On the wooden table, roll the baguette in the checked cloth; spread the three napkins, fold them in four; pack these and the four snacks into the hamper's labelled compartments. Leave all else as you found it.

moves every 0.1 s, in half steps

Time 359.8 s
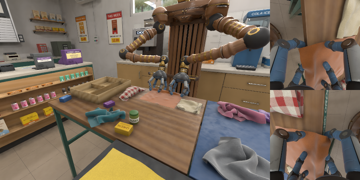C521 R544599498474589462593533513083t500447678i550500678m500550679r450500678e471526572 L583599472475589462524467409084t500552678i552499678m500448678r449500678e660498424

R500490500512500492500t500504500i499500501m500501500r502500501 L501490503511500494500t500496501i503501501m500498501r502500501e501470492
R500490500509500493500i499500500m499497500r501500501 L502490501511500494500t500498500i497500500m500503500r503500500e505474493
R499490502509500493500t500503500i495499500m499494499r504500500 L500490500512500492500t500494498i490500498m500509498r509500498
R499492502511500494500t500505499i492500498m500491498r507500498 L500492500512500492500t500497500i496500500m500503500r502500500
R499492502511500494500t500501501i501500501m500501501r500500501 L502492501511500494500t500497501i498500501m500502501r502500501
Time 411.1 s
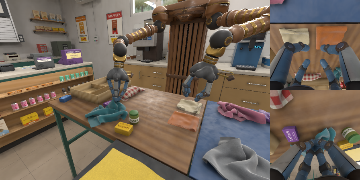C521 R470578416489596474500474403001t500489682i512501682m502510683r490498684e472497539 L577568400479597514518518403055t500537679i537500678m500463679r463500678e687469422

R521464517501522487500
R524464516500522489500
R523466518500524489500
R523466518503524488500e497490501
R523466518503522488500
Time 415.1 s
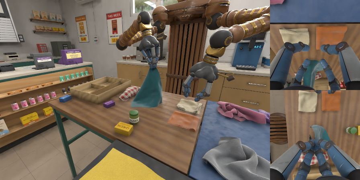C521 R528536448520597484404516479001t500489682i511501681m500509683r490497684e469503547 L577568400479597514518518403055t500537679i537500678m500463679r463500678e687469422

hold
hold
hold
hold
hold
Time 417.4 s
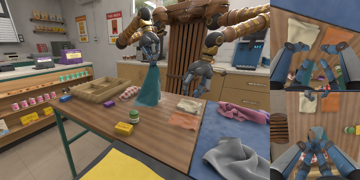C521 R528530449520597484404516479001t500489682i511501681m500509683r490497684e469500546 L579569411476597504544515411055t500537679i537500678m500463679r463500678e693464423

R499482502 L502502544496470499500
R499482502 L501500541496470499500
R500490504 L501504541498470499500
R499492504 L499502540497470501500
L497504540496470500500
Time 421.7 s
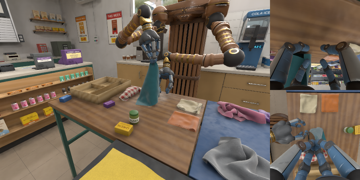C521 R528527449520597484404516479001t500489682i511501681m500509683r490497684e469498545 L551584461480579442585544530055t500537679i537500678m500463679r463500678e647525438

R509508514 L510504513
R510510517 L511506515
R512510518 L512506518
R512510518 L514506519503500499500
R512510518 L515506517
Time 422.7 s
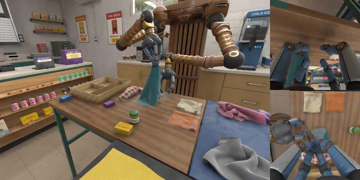C521 R533533456520597484404516479001t500489682i511501681m500509683r490497684e469504550 L556588468481581444585542531055t500537679i537500678m500463679r463500678e649528440

hold
hold
hold
hold
hold
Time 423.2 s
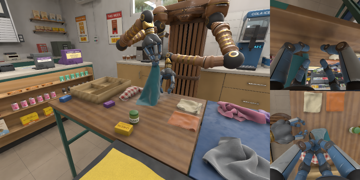C521 R533533456520597484404516479001t500489682i511501681m500509683r490497684e469504550 L556588468481581444586541531055t500537679i537500678m500463679r463500678e649528440

hold
hold
hold
hold
R501502503498500499500e496496505
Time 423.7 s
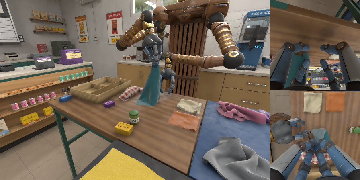C521 R533533456520597484404516479001t500489682i511501681m500509683r490497684e469504550 L556588468481581444586541531055t500537679i537500678m500463679r463500678e649528440

R500506504e497502507
R498510506499500497500
R497514507498500495500
R494514509496500494500
R490512509495500496500
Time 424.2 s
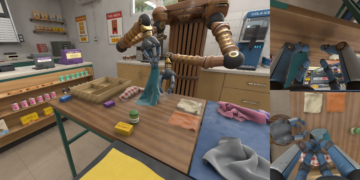C521 R532536458524595481404519478001t500489682i511501681m500509683r490497684e468508554 L556588468481581445586541531055t500537679i537500678m500463679r463500678e649528440

R487508512495500496500
R486506514495502496500
R483504515498502495500
R481504516498500495500
R481502516497500497500
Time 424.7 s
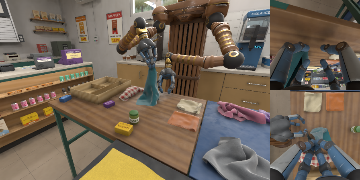C521 R527538461528593478405523478001t500489682i511501681m500509683r490497684e467513563 L556588468481581445586541531055t500537679i537500678m500463679r463500678e649528440

R483500515497500497500
R488500513e494504519
R493500508e496500511 Le497494497
R499498504500500500500e499500504
R502498501
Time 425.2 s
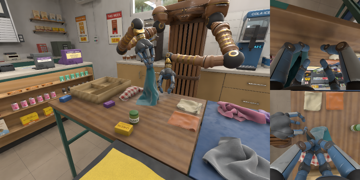C521 R524538463529593477406524477001t500489682i511501681m500509683r490497684e467514568 L556588468481581444585541531055t500537679i537500678m500463679r463500678e649528440

hold
hold
hold
hold
hold
R501500503498500499500 L499498502500498500500t500499500i499500500m500501500r501500500
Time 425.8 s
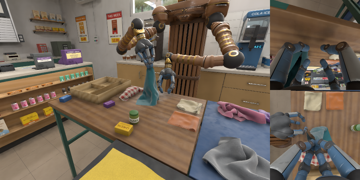C521 R524538463529593477406524477001t500489682i511501681m500509683r490497684e467514567 L556588468481581444586541531055t500537679i537500678m500463679r463500678e649528440

R499500504 L495500502500496500500t500496498i494500498m500506498r506500498
R493502508 L488502502500494500500t500499500i499500500m500501500r501500500
R490504509499500497500 L482502501500492500500t500496499i494500498m500507498r506500498
R489504511 L479502504500490500500t500500501i501500501m500500501r499500501
R487504512499500497500 L477502504502490501500t500497501i498500501m500503501r502500501
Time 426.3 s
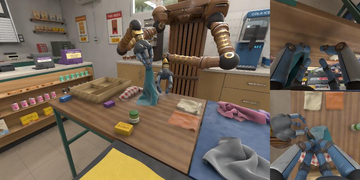C521 R522539465531592476406525477001t500489682i511501681m500509683r490497684e467516571 L552588468485581444583541537046t500534678i533500677m500468678r467500677e644531443

R487504512497500497500 L477502504502490501500t500497501i498500501r502500501
R487506512 L477504504500490500500t500496501i497500501m500504501r503500501
R487504510498500499500 L480502503499490502500t500496500i496500500r504500500
R490504509 L483502504499492502500t500496498i495500498m500506497r505500498
R495502507 L488502502500494500500t500491496i488500495m500513494r512500495
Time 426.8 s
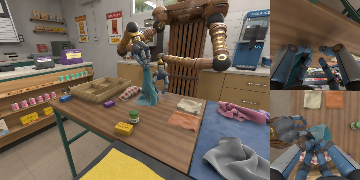C521 R517541467533591474407527476001t500489682i511501681m500509683r490497684e467519577 L546589469491582443579541545037t500528679i529500678m500472679r471500678e637534448

R498500506500500500500 L493500501t500499499i499500499m500502499r501500499
Lt500496499i494500498m500506498r506500498
Lt500493497i489500495m500511495r511500495
Lt500489495i484500492m500516492r516500492
Lt500506503i507500504m500491504r493500504
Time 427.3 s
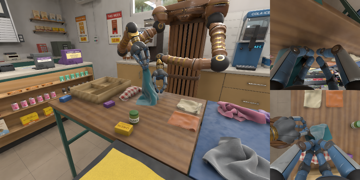C521 R517541468533591474407527476001t500489682i511501681m500509683r490497684e467520578 L545590469491582443579540546011t500518674i515500672m500487672r485500672e635534448

hold
hold
hold
hold
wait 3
L501500503
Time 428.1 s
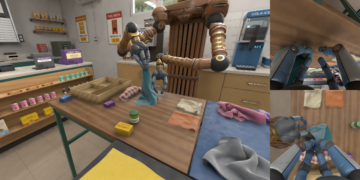C521 R517541468533591474407527476001t500489682i511501681m500509683r490497684e467520578 L545590469491582443579540546036t500528679i527500679m500473678r473500679e635534448

L498500506
L493502508
L490504509e486498503
L489504506e484496502
L488502502
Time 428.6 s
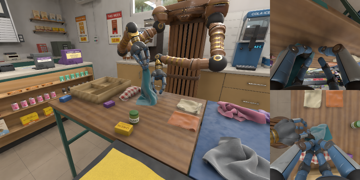C521 R517541468533591474407527476001t500489682i511501681m500509683r490497684e467520578 L542591471491582443579540546036t500528679i527500679m500473678r473500679e632534449

L487502495
L487502488
L491502484
L497502481
L502500479
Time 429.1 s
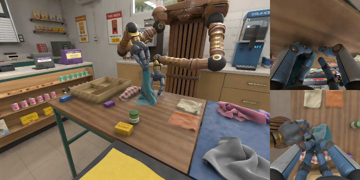C521 R517541468533591474407527476001t500489682i511501681m500509683r490497684e467520578 L539592467492582443579540546036t500528679i527500679m500473678r473500679e631534449

L504500478
L504502478
L506502481
L505500483
L504500484
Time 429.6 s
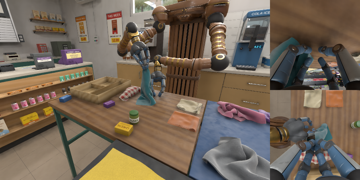C521 R517541468533591474407527476001t500489682i511501681m500509683r490497684e467520578 L539592461491582443579540546036t500528679i527500679m500473678r473500679e634533447

L504500489e505492493
L505500493e502494494
Le501498496
hold
hold
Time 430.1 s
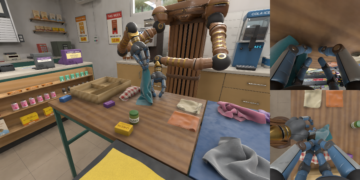C521 R517541468533591474407527476001t500489682i511501681m500509683r490497684e467520578 L540593460491582443579540546036t500528679i527500679m500473678r473500679e635532446

hold
L503498503
L501496507t500501500i502500500m500499500r498500500
L501496513
L501494520499502502500t500502500i502500500m500498500
L501494524499504502500
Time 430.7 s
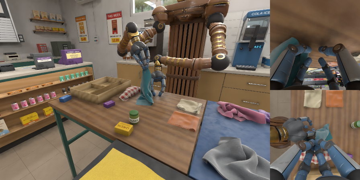C521 R517541468533591474407527476001t500489682i511501681m500509683r490497684e467520578 L540592463490582443579541545038t500529679i529500679m500471678r471500679e634532447

L500494526t500502500i502500500m500497500r498500500
L500494526498504499500
L500494526t500502500i502500500r498500500
L501494524500502500500
L500494522500502500500
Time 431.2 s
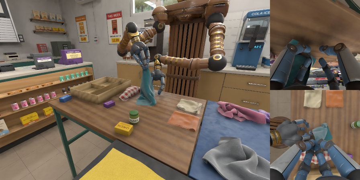C521 R517541468533591474407527476001t500489682i511501681m500509683r490497684e467520578 L539590470489581443581541543043t500532679i531500679m500469678r469500679e631533449

L502494516497502501500e490494498
L503496510
hold
hold
hold
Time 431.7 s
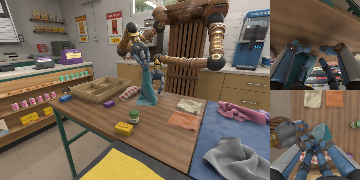C521 R517541468533591474407527476001t500489682i511501681m500509683r490497684e467520578 L539590471488581442581542542044t500532679i531500679m500469678r469500679e630533449

hold
hold
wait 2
R504498500 L501498498i501500500m500499500r499500500
R508496497e497492492 L500498496t500501500i502500500m500498500r498500500
R513492494502500501500 L497496490
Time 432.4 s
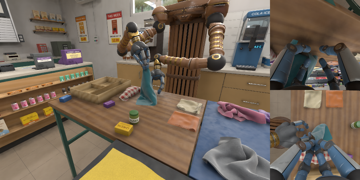C521 R517541467533591474407527476001t500489682i511501681m500509683r490497684e467519577 L538590471488581442581542542045t500532679i533500679m500468678r468501679e630533449

R516488493503500503500 L494494487t500502500i502500500m500498500
R519486490502502505500 L496494488
R522486487502502505500 L499496491
R522484487503500503500 L502496494
R522484487 L503496497
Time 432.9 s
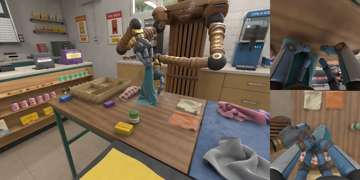C521 R522537464529593477406524477001t500489682i511501681m500509683r490497684e466515570 L537589468488581442581542542048t500534679i534500679m500466679r467500679e630532448

R520486487501500503500 L503496497
R520486487503500503500 L505496498r499500500
R520486487503500503500 L505498498
R522486487503500503500 L507498499
R520486487502500505500e502476468 L507498499
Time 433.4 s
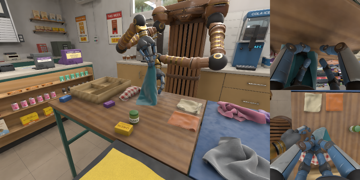C521 R527534460527594479405522478001t500489682i511501681m500509683r490497684e467510561 L538589467488581442581542542048t500534679i534500679m500466679r466500679e631532447

R520486487e501476470 L507498499
R518486488501500503500 L505498498
R517488490 L505498498
R512492492501500503500 L505498498
R508494497
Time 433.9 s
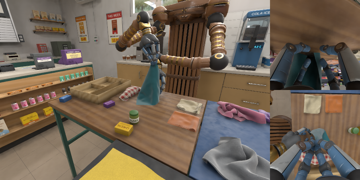C521 R530532457524595481405520478001t500489682i511501681m500509683r490497684e467506555 L539589466488581442581542542048t500534679i534500679m500466679r466500679e632532447

R504496500
hold
hold
hold
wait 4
L503498499502498501500
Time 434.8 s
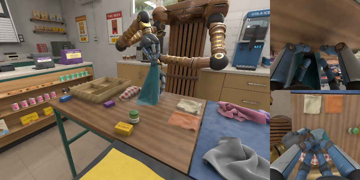C521 R531531457524595480405520478001t500489682i511501681m500509683r490497684e467505554 L539589466488581442581542542048t500534679i534500679m500466679r466500679e632532447

L503498497502496501500
L503498493503492499500
L502498490503488499500
L503500488503486499500
L502500486504484500500
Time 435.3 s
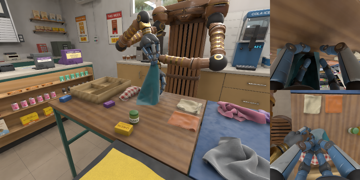C521 R530531457524595480405520478001t500489682i511501681m500509683r490497684e467505554 L540589463495582444576540551048t500534679i534500679m500466679r466500679e632533448

L502500484504484501500
L503500482502484501500
L503498482500486500500e495498502
L502498484500488500500e496496500
L503500486502490501500e498498499
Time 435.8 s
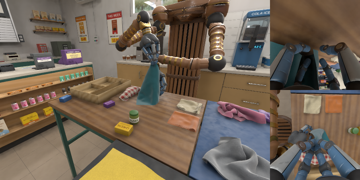C521 R530531457524595480405520478001t500489682i511501681m500509683r490497684e467505555 L540589459502584445568539562048t500534679i534500679m500466679r466500679e631534450

L503500493e498500499
L503498497500498500500
hold
L502498501
hold
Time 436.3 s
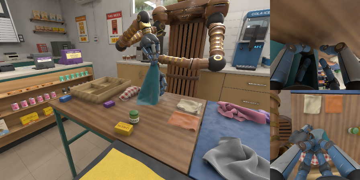C521 R531531457524595480405520478001t500489682i511501681m500509683r490497684e467505555 L540589458503584446567538563048t500534679i534500679m500466679r466500679e631534450

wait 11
Lt500499500i499500500r501500500
Lt500498499i497500499m500502499r503500499
L504498501t500499500i500500501m500500501r500499500
Lt500497499i497500499m500503499r503500499
Lt500492497i489500496m500511496r511500496
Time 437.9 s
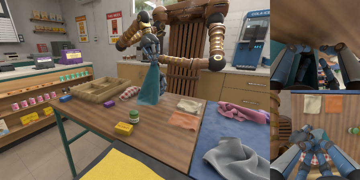C521 R530531457524595480405520478001t500489682i511501681m500509683r490497684e467505555 L540589458503584446567538563046t500532678i533500679m500467679r467500678e631534450

Lt500498500i497500500m500503500r502500500
Li499500500m500501500r501500500
L504498500t500504502i504500502m500495502r495500502
Lt500499500i498500500m500501500r501500500
L502498501t500493497i490500496m500510496r510500496
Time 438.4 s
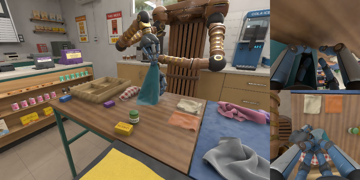C521 R530531457524595480405520478001t500489682i511501681m500509683r490497684e467505555 L541589458503584446567538563041t500530678i529500678m500470678r470500678e631534450

Lt500487494i481500491m500519491r518500492
L502498501t500500501i501500502m500499502r498500502
Lt500504502i505500503m500494503r494500503
L504498500t500508504i510500506m500490506r490500506
Lt500501501i500500501m500500501r500500501
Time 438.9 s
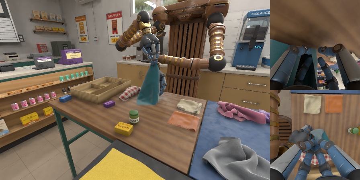C521 R530531457524595480405520478001t500489682i511501681m500509683r490497684e467505555 L541589458503584446567538563033t500527678i524500678m500474677r474500677e631534450

Lt500493498i490500496m500510496r510500496
Lt500500501i502500500m500499500r500500501
Lt500500501i503500501m500497501r497500501
Lt500499500i499500500m500501500r501500500
L504498501t500498501i501500502m500500502r500500501
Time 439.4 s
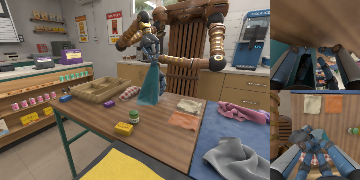C521 R530531457524595480405520478001t500489682i511501681m500509683r490497684e467505555 L541589458503584446567538563031t500526679i524500678m500475678r475500678e631534450

Lt500496498i496500498m500504498r506500498
Lt500501501i502500502m500497502r498500502
L502498501t500500501m500499501r499500501
Lt500498501i500500501m500500501r500500501
Lt500497499i496500499m500503499r504500499
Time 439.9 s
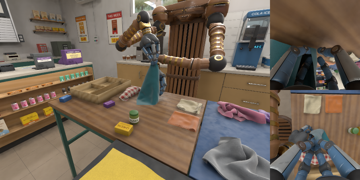C521 R531531457524595480405520478001t500489682i511501681m500509683r490497684e467505555 L541589458503584446567538563027t500523679i523500679m500476679r477500679e631534449

L504498501t500499500i499500500m500500501r500499500
Lt500498499i497500499m500502499r502500499
Lt500494497i492500496m500508496r507500496
Lt500497500i497500500m500503500r502500500
L503498499t500499500i498500500m500502500r501500500
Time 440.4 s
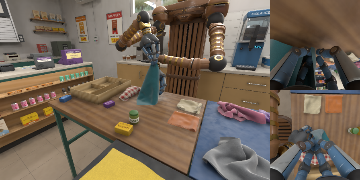C521 R531531457524595480405520478001t500489682i511501681m500509683r490497684e467505555 L541589458503584446567538563015t500517677i516500676m500482676r483500676e632534449

Lt500504502i504500503m500496503r495500503
L504498501t500501501i501500501m500499501r498500501
Lt500495497i492500496m500508496r507500496
L502498501t500498500i499500500m500502500r502500500
Lt500497498i494500497m500506497r505500498
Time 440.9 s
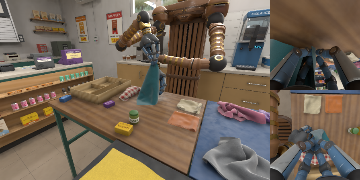C521 R531531457524595480405520478001t500489682i511501681m500509683r490497684e467505555 L541588458503584446567538563012t500516677i514500676m500485676r484500676e632534449

Lt500504502i504500502m500496502r495500503
Lt500501500i501500500m500499500r499500500
Lt500496499i495500498m500505498r505500498
Lt500499501i500500502m500500502r501500501
Lt500498502i499500502m500501502r501500502
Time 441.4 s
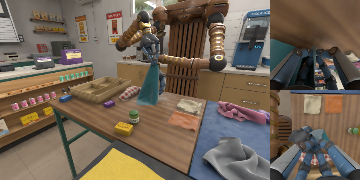C521 R531531457524595480405520478001t500489682i511501681m500509683r490497684e467505555 L541588458503584446567538563010t500515677i513500677m500486677r485500677e632534449

Lt500498501i499500502m500501502r501500502
Lt500496500i496500500m500504500r504500500
Lt500495500i495500500m500505500r505500500
Lt500495500i494500500m500505500r505500500
Lt500494500i493501499m500506500r505500500
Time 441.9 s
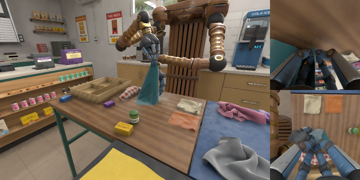C521 R531531457524595480405520478001t500489682i511501681m500509683r490497684e467505555 L541588458503584446567538563006t500513680i513499681m500487680r486500680e632534449

Lt500493499i491501500m500507499r507500499
Lt500492498i490501499m499509500r508499500
Lt500496497i489501497m499511498r503499498
Lt500490495i486502494m500514494r510499494
Lt500484492i477502489m500522487r519499488
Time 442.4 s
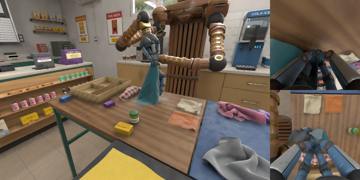C521 R530531457524595480405520478001t500489682i511501681m500509683r490497684e467505555 L541588458503584446567538563003t500512681i511499684m500489683r488502681e632534449

Lt500478488i468501482m500529481r527498483
Lt500478487i466502480m500530480r527498482
hold
Li468502481r527499483
hold
hold
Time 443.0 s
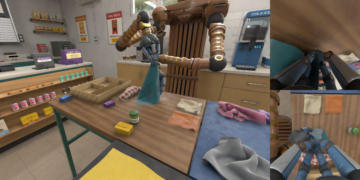C521 R531531457524595480405520478001t500489682i511501681m500509683r490497684e467505555 L541588458503584446567538563002t500510681i509498683m499489683r489501681e632534449

hold
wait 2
L506496500500504500500
R502500501 L509494499501506498500
R500500500501500498500 L514492497501512498500
R496500500501500496500 L519488495503518497500
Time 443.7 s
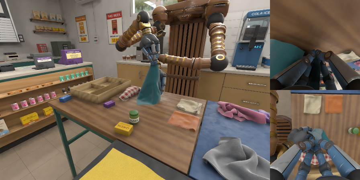C521 R530532457525595481405520478001t500489682i511501681m500509683r490497684e467506555 L543588457501584446571538560002t500510681i509498683m499489683r489501681e634533448

R496500500501500496500 L522486494504524495500
R496500500 L523484492505526493500
R494500500501500498500 L521484491505528493500
R492500499 L520484489507528494500e536468469
R491500501 L518486488507526494500e533466470
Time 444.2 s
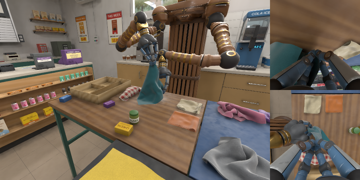C521 R528532457527594482405523478001t500489682i511501681m500509683r490498684e467506556 L548584455492586450586531541002t500510681i509498683m499489683r489501681e644527440

R491498501 L516486487507526494500
R491498501 L515486489507526494500
R489500500499500497500 L515486489507528494500
R489500500 L514486486505528493500
R489498500 L513484488505526493500
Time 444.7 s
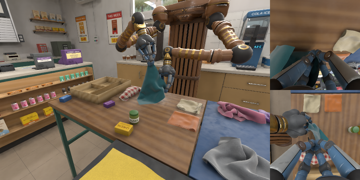C521 R525532456529594481406524478001t500489682i511501681m500509683r490498684e466507558 L551580451486590458595524519002t500510681i509498683m499489683r489501681e654519434

R489498500 L513484488507526492500
R489500500 L512484487507526492500
R491498501 L510482487506526491500e516460481
R492498499498500499500 L509480484504526489500
R490498498 L507482483504526489500
